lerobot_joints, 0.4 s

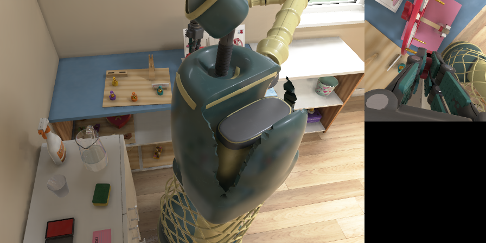R joints 124 63 51 125 98 75 -32, 590 -303 321, 0 0 -100, -100 3 0, 9. Torso joints 750. Base. Camera -452 505 1230, 53 -38 -76, -56 -83 3
{"j1.pos": 124.5, "j2.pos": 62.7, "j3.pos": 51.1, "j4.pos": 125.2, "j5.pos": 98.2, "j6.pos": 75.1, "j7.pos": -32.1, "grip.pos": 8, "t1.pos": 750.5, "forward.pos": 0.0, "left.pos": 0.0, "turn_left.pos": 0.0}

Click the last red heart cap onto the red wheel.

{"j1.pos": 123.7, "j2.pos": 70.4, "j3.pos": 46.9, "j4.pos": 127.8, "j5.pos": 92.3, "j6.pos": 75.2, "j7.pos": -27.1, "grip.pos": 0, "t1.pos": 750.2, "forward.pos": -0.1, "left.pos": 0.0, "turn_left.pos": 0.0}
